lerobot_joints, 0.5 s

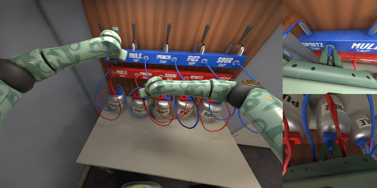R joints 86 23 -96 95 64 -72 86, 572 -28 193, 60 21 -78, -34 94 -1, 15. L joints 99 24 -87 83 66 -87 -108, 685 126 391, 83 8 -56, -14 -93 -33, 14. Torso joints 375. Base. Camera 128 -1 617, 72 -1 -69, -2 -100 0
{"right_j1.pos": 85.8, "right_j2.pos": 23.0, "right_j3.pos": -96.4, "right_j4.pos": 95.5, "right_j5.pos": 64.4, "right_j6.pos": -71.7, "right_j7.pos": 86.1, "right_grip.pos": 13, "left_j1.pos": 99.1, "left_j2.pos": 24.0, "left_j3.pos": -86.7, "left_j4.pos": 83.4, "left_j5.pos": 66.4, "left_j6.pos": -86.6, "left_j7.pos": -107.5, "left_grip.pos": 13, "t1.pos": 375.3, "forward.pos": 0.0, "left.pos": 0.0, "turn_left.pos": 0.0}

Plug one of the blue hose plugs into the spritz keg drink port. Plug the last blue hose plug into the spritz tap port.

{"right_j1.pos": 86.7, "right_j2.pos": 22.7, "right_j3.pos": -96.2, "right_j4.pos": 95.3, "right_j5.pos": 67.9, "right_j6.pos": -72.8, "right_j7.pos": 85.0, "right_grip.pos": 0, "left_j1.pos": 99.4, "left_j2.pos": 24.8, "left_j3.pos": -86.6, "left_j4.pos": 85.6, "left_j5.pos": 66.6, "left_j6.pos": -87.9, "left_j7.pos": -106.1, "left_grip.pos": 0, "t1.pos": 374.6, "forward.pos": 0.4, "left.pos": 0.0, "turn_left.pos": 0.0}
